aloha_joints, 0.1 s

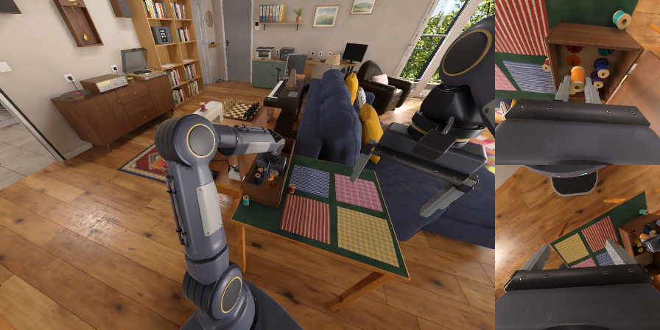R joints -57 30 -17 51 -7 113 39, 377 10 437, 0 0 -100, 0 100 0, 110. L joints 13 15 4 98 -34 48 30, 500 363 172, 31 14 -94, -41 91 0, 26. Torso joints 403. Base. Head 44 40. Camera 33 60 686, 55 53 -65, 70 -72 0
[0.230, 0.267, 0.070, 1.708, -0.590, 0.833, 0.530, 0.24, -0.992, 0.520, -0.300, 0.891, -0.127, 1.978, 0.676, 1.00, 0.403, 0.000, 0.000, 0.000, 0.769, 0.706]

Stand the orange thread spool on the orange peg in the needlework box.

[0.256, 0.332, 0.115, 1.657, -0.627, 0.827, 0.566, 0.19, -0.992, 0.521, -0.299, 0.890, -0.126, 1.981, 0.676, 1.00, 0.403, 0.000, 0.000, 0.000, 0.769, 0.706]
